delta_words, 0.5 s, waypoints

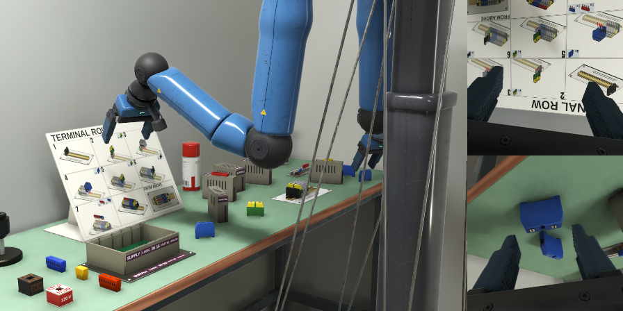R 443 436 2027, -25 85 46, -88 0 -48, 62. L -263 243 1482, -37 74 56, -83 0 -55, 94. Base. Camera 490, 0 20 98, 100 0 0

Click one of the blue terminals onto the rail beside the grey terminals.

R down 24 L right 0 B500500500
